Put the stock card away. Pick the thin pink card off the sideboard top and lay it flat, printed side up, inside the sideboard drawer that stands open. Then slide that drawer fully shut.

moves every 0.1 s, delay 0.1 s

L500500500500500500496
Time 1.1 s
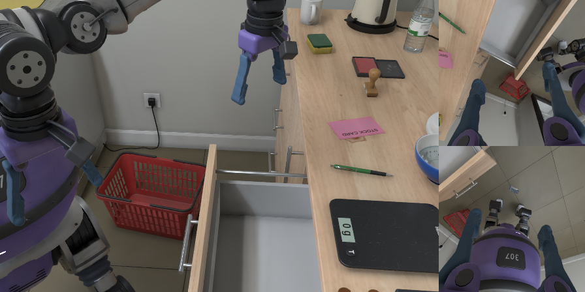C539 R443611357500600500424500435100e383568306 L520612432500600500425500434100e489571505

L504502506501501499500
L510506515503502497488
L517510525504504494500
L524514534506505492492
L529515537507506491500
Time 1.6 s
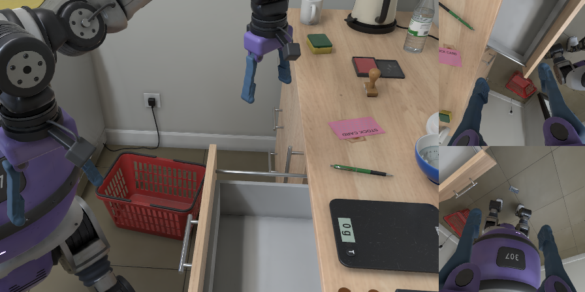C539 R443611357500600500424500435100e383568306 L527616442508600506421510439080e484565509

L534515534508507490491
L539515530508507489500
L541515526508507488490
L543515523508508487500
L544515521508508487491
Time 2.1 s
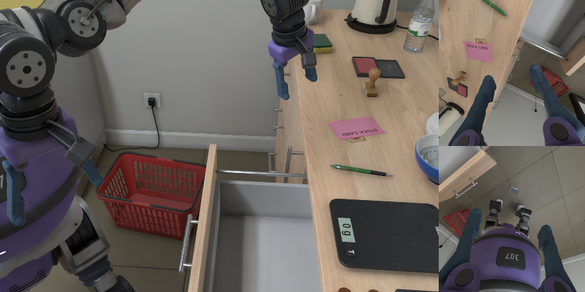C539 R443611357500600500424500435100e383568306 L548625458530594517418534453062e481563511

L545516519507508487500
L545517517506508487491
L545518516505508487500
L544519515505508487491
L544521513504508487500
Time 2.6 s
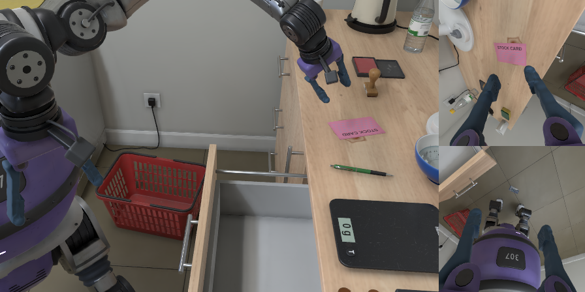C539 R443611357500600500424500435100e383568306 L572634468553582521423557470036e486568508

L543523512504509487500
L539525511503509488500
L535526509502507490500
L532526506502507491500
L529527505502507492500
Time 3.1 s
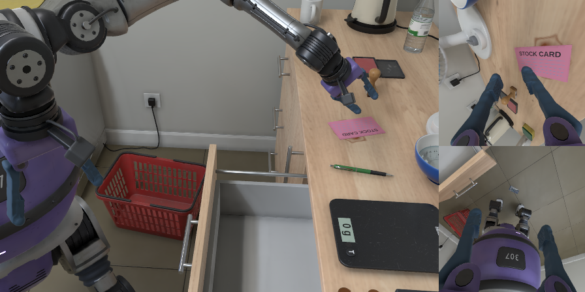C539 R443611357500600500424500435100e383568305 L593648474570569516432572485036e491579505

L525524505501506493500
L520519504500504494500
L512512502500502496500
L504505500500501498500
L500501499
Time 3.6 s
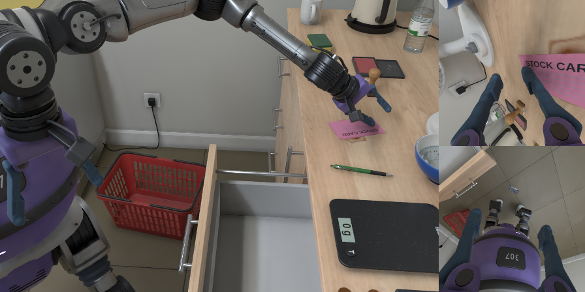C539 R443611357500600500424500435100e383568306 L602656476577563512438578491036e494588503

L500500499
hold
L500502500
L499503500
L499505501
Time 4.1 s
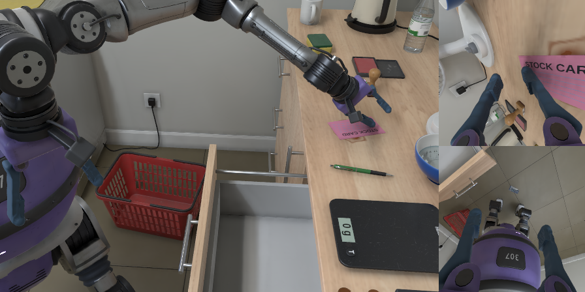C539 R443611357500600500424500435100e383568306 L602657476577563512438578490036e494589502

L499505501
L499505500
L499505500
L500505500
L500505500
